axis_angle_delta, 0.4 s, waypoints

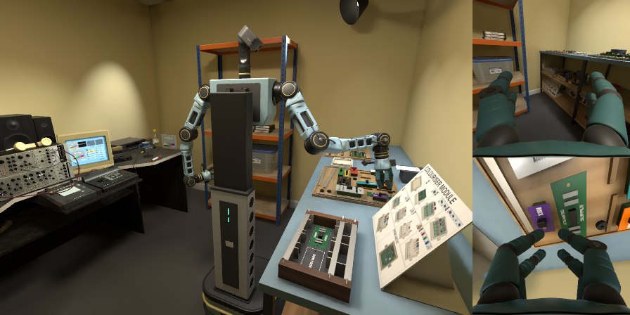R 137 -697 937, -8 -24 -97, 96 -27 -2, 19, tips 18 -18 131, 19 18 131, -19 18 131, -19 -17 131. L 205 260 848, 83 -54 10, -55 -83 4, 112, tips 19 66 131, 19 -66 131, -19 -66 131, -19 66 131. Base. Camera -1128 -532 1401, 86 43 -28, 44 -90 -2

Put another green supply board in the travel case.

right position: 4.4 -2.0 -2.2; rotation: -0.02 -0.06 1.00 15.7; gripper: 1.9; thumb: 0.0 0.1 0.0; index: 0.0 0.0 0.0; middle: 0.0 -0.1 0.0; ring: 0.0 0.0 0.0
left position: 0.0 0.0 0.0
base: 0.0 0.0 0.0
